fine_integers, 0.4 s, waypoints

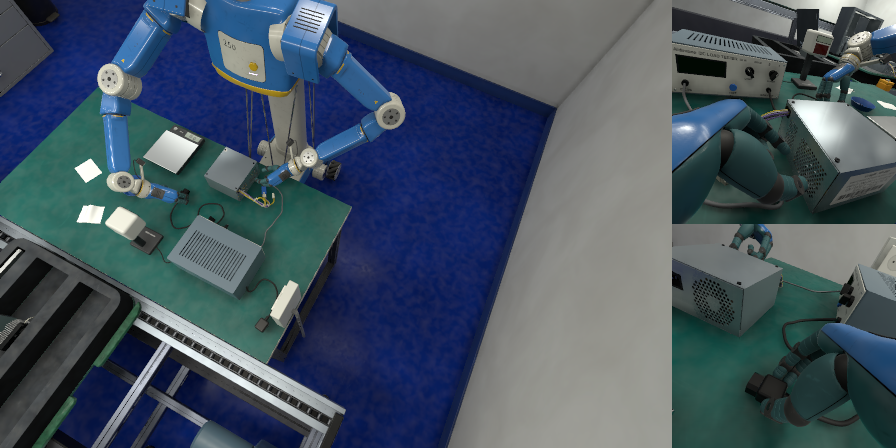R 505 -141 23, -42 2 -91, 4 100 0, 27, tips 15 24 125, 21 66 126, 4 66 126. L 313 110 64, -5 -82 -57, -100 6 0, 19, tips 15 -23 125, 15 -71 126, 6 -43 75. Base. Camera 881 613 1297, -37 -12 -92, -40 92 5
50522,-14127,2317,-520,-27091,-129,2685,1536,2415,12485,2113,6605,12562,438,6594,12573,31282,11043,6412,15851,-16776,8241,1926,1503,-2275,12456,1504,-7055,12565,633,-4348,7460,0,0,0

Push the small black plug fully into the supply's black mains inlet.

50530,-14167,2252,-519,-27090,-123,935,1738,5104,11638,2020,5003,12002,432,5717,12209,31289,11024,6412,15852,-16776,8239,1945,1519,-2302,12446,1469,-7049,12563,628,-4340,7461,6,4,0
